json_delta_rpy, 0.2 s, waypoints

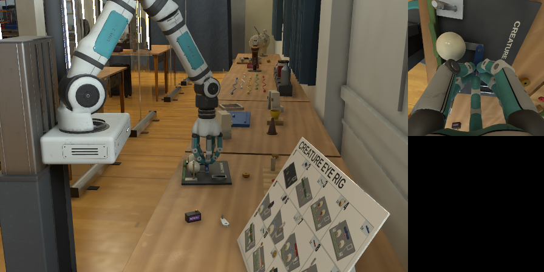R 425 193 53, -1 -3 -100, 70 -71 2, 15, tips 0 -15 147, 15 -5 147, 9 12 147, -10 12 147, -14 -5 146. Base. Camera 401 -1312 551, 1 96 -26, 100 -1 0

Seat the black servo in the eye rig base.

{"arm": {"position": {"x": 0.2, "y": 0.1, "z": 4.0}, "thumb": {"thumb_x": 0.0, "thumb_y": 0.2, "thumb_z": 0.1}, "index": {"index_x": -0.4, "index_y": 0.0, "index_z": -0.2}, "middle": {"middle_x": 0.6, "middle_y": 0.6, "middle_z": -0.6}, "ring": {"ring_x": 0.7, "ring_y": -0.1, "ring_z": 0.0}, "little": {"little_x": -1.0, "little_y": -0.2, "little_z": 0.7}}}
